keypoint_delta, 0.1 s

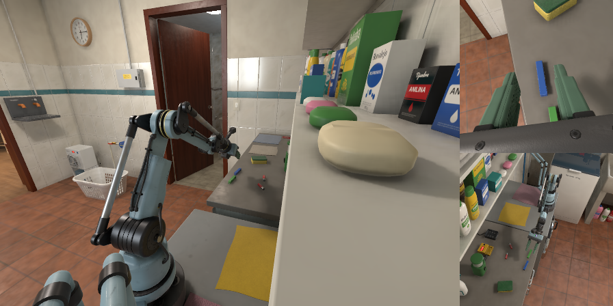R 21 350 891, 35 62 71, 90 0 -44, 42. Camera 477, 0 35 94, 100 0 0

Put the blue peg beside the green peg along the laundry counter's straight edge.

done
